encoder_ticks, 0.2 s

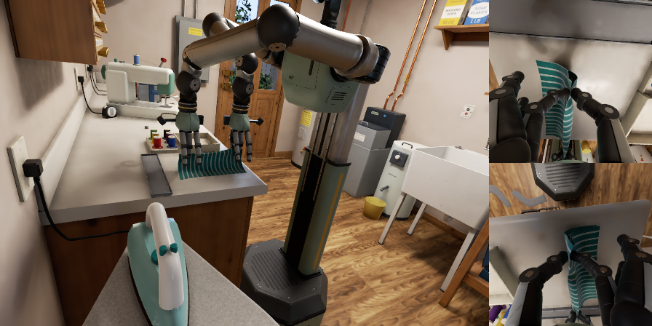R joints 103 4 -112 112 -66 4 108, 390 29 68, 1 0 -100, 2 100 0, 0, tips 0 -12 145, 23 78 145, 0 5 147, -23 87 141. L joints 100 7 -115 78 -68 15 -109, 575 27 68, -1 -1 -100, 0 -100 1, 0, tips 0 9 145, 23 -78 145, 0 -8 146, -23 -78 145. Torso joints 824. Base. Camera 771 838 391, -43 -82 -38, -90 42 12
3223,2092,775,3323,1298,2096,3272,0,0,-12,145,23,78,145,0,5,147,-23,87,141,3181,2132,741,2930,1272,2217,808,0,0,9,145,23,-78,145,0,-8,146,-23,-78,145,824,0,0,2048

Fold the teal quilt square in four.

3209,2120,746,3343,1316,2065,3258,0,0,15,129,23,78,144,0,-35,117,-23,89,140,3158,2094,736,2893,1283,2211,813,0,0,-18,128,23,-78,145,0,30,119,-23,-78,145,824,0,0,2048
